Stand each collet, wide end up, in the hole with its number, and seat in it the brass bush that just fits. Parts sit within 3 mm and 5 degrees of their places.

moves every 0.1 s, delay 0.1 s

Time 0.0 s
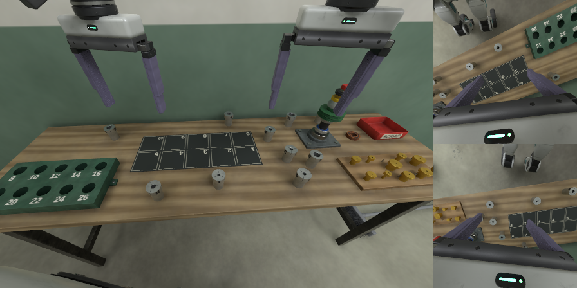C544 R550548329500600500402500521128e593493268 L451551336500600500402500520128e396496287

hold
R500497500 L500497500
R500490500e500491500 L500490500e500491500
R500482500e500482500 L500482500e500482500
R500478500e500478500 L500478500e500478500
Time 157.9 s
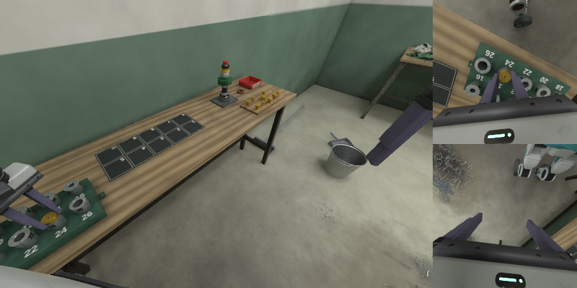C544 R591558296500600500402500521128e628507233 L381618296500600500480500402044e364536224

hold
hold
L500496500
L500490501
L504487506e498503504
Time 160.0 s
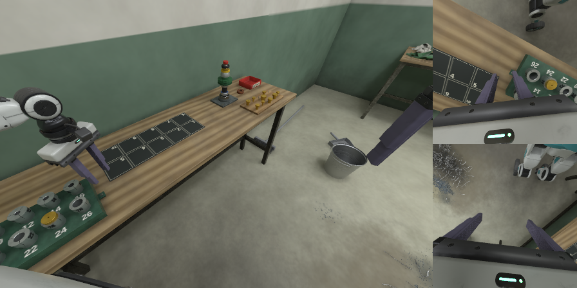C544 R591557296500600500402500521128e628507233 L404612329500600500480500402044e368537264

B513500492
B520500487
B527500483
B534499479
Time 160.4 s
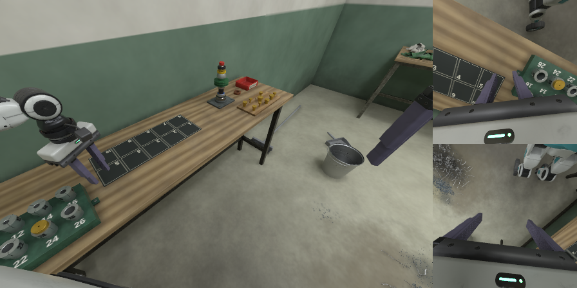C544 R591557296500600500402500521128e628507233 L404612329500600500480500402044e368537264

L501500501 B540499475
B545499471
R501500500 B550498468
B555498466
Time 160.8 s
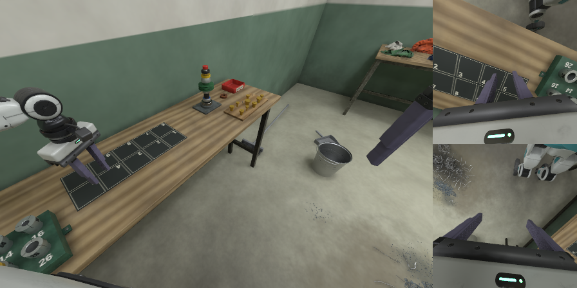C544 R591557296500600500402500521128e629507234 L404612329500600500480500402044e369537268

B559498463
B562498461
B565498459
B567497457
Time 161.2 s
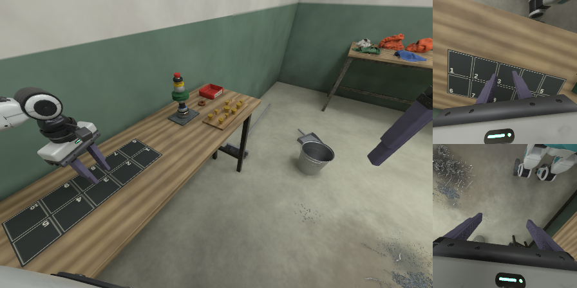C544 R591557296500600500402500521128e628507233 L404612329500600500480500402044e368537264

B569497456
L501500500 B570497456
B570497456
B569497456
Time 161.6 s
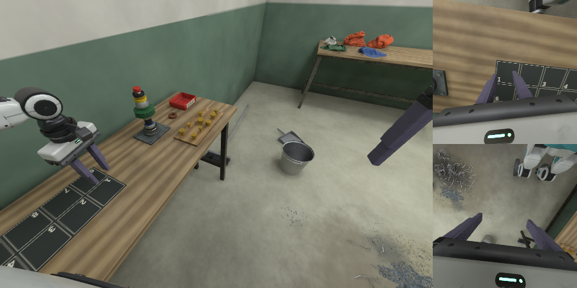C544 R591557296500600500402500521128e628507232 L404612329500600500480500402044e368537264

B568497456
B567497457
B565498459
B561498462
